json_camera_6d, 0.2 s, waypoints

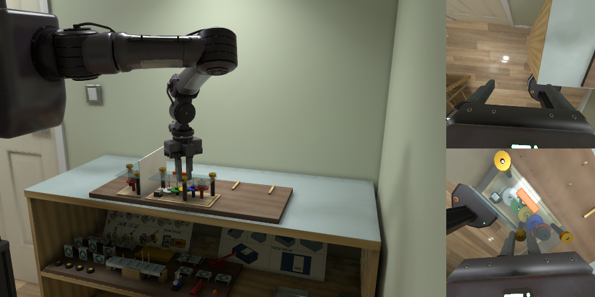R -123 90 1195, 0 97 25, 84 -14 53, 23. L -798 -170 1461, 0 97 25, 95 8 -31, 110. Base. Camera 497, 0 -97 -25
{"right": {"position": [-0.123, 0.090, 1.195], "rotation": [-0.545, -0.209, 0.812, 0.838, -0.139, 0.527], "gripper": 0.023}, "left": {"position": [-0.798, -0.170, 1.461], "rotation": [0.317, -0.240, 0.918, 0.949, 0.080, -0.307], "gripper": 0.110}, "base": [0.000, 0.000, 0.000]}

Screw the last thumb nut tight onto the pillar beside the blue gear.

{"right": {"position": [-0.123, 0.089, 1.194], "rotation": [-0.131, -0.248, 0.960, 0.991, -0.033, 0.127], "gripper": 0.019}, "left": {"position": [-0.798, -0.170, 1.461], "rotation": [0.317, -0.241, 0.918, 0.949, 0.080, -0.306], "gripper": 0.110}, "base": [0.000, 0.000, 0.000]}
